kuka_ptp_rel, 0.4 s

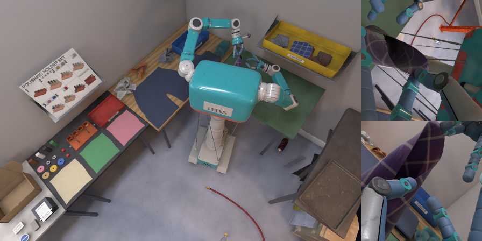R joints 21 39 -29 100 139 -54 3, 408 -99 1119, 1 99 14, 100 -1 0, 21, tips 0 -17 123, 94 0 111, 0 17 123, -92 0 112. L joints 104 33 -92 79 -27 72 -54, 386 -28 1203, -50 -44 -75, -12 -82 56, 0, tips 0 -2 122, 83 0 119, 0 -8 128, -85 0 117. Torso joints 578. Base. Camera -792 -85 2350, 40 22 -89, 35 -93 -8

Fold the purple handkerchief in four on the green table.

R: PTP_REL {A1 1.24, A2 -1.61, A3 -1.43, A4 0.28, A5 -1.56, A6 2.11, A7 0.95}
R: GRIP(22.2)
